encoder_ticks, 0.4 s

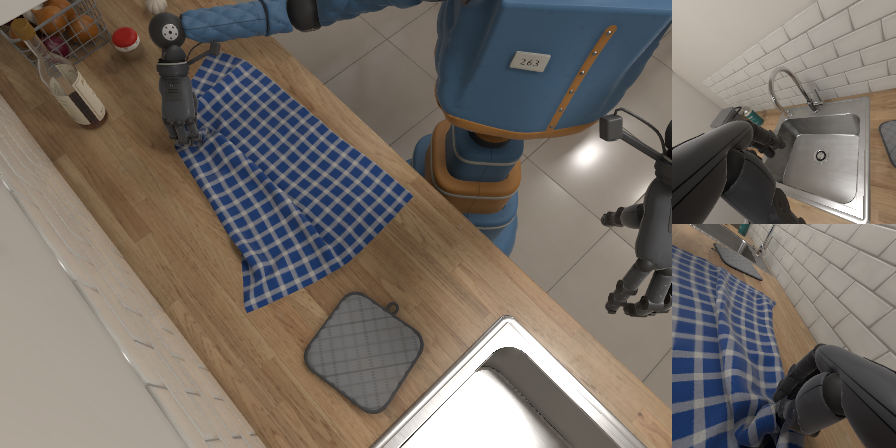R joints -24 44 71 72 79 -84 -65, 195 -738 45, 10 1 -99, 99 8 10, 0, tips 16 47 120, 24 57 125, 6 60 125, -13 53 121. L joints 93 -3 -51 73 40 -109 54, 566 -28 385, 0 0 -100, -100 0 0, 96, tips 17 13 122, 29 -106 123, 6 -107 125, -18 -107 121. Torso joints 448. Camera 784 -379 990, -38 -2 -92, -6 100 0
1778,2544,2857,2868,2942,1087,1312,0,16,47,120,24,57,125,6,60,125,-13,53,121,3111,2018,1462,2881,2509,804,2661,96,17,13,122,29,-106,123,6,-107,125,-18,-107,121,448

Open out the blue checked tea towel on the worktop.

1777,2544,2858,2866,2942,1087,1311,8,17,32,123,24,62,125,6,62,125,-14,62,121,3111,2018,1462,2881,2509,804,2661,96,17,13,122,29,-106,123,6,-107,125,-18,-107,121,448
